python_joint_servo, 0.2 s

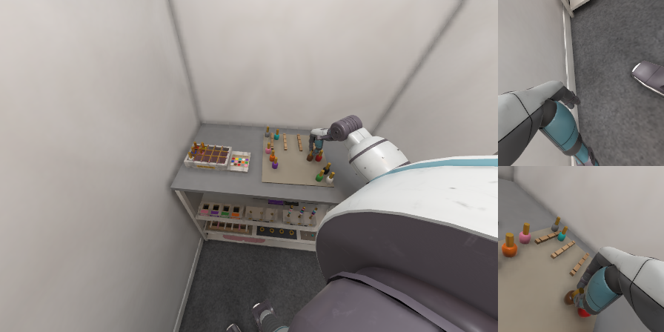R joints -11 47 29 108 40 -69 19, 478 -672 931, 0 0 -100, 91 -41 0, 2, tips 21 40 153, 24 71 155, 9 54 90. L joints -10 11 -4 49 1 -23 -5, 78 366 272, -48 25 -84, -85 9 51, 119, tips 22 14 152, 30 -130 154, 6 -130 154. Torso joints 563. Base. Head -32 49. Camera 103 -41 1540, 56 -35 -75, -52 -85 0
right.servo_j([-0.193, 0.819, 0.509, 1.881, 0.695, -1.204, 0.335])
right.gripper.move(0.002)
right.move_thumb(0.021, 0.040, 0.153)
right.move_index(0.024, 0.071, 0.155)
right.move_middle(0.009, 0.054, 0.090)
left.servo_j([-0.179, 0.194, -0.064, 0.860, 0.011, -0.406, -0.094])
left.gripper.move(0.119)
left.move_thumb(0.022, 0.014, 0.152)
left.move_index(0.030, -0.130, 0.154)
left.move_middle(0.006, -0.130, 0.154)
torso.move(0.563)
base.move(0.000, 0.000, 0.000)
head.move(-0.550, 0.849)

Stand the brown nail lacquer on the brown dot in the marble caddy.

right.servo_j([-0.188, 0.830, 0.516, 1.898, 0.703, -1.229, 0.346])
right.gripper.move(0.000)
right.move_thumb(0.023, 0.053, 0.149)
right.move_index(0.026, 0.059, 0.151)
right.move_middle(0.009, 0.054, 0.086)
left.servo_j([-0.179, 0.194, -0.065, 0.859, 0.012, -0.405, -0.094])
head.move(-0.549, 0.848)
